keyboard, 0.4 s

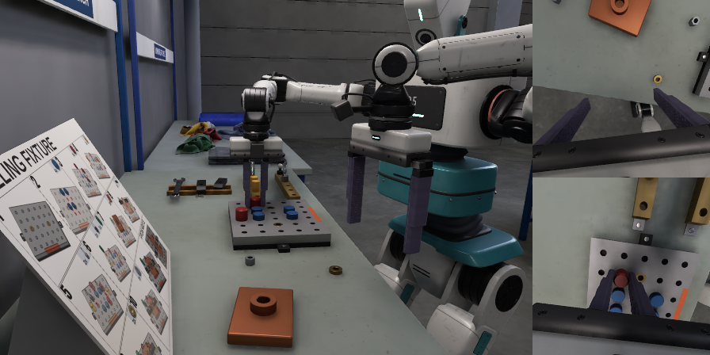R -24 323 1021, 0 100 0, 99 0 13, 28. L 190 244 631, 0 100 0, -43 0 90, 128. Base. Camera 372, 0 25 97, 100 -2 0

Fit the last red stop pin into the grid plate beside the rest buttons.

R> r4 z11
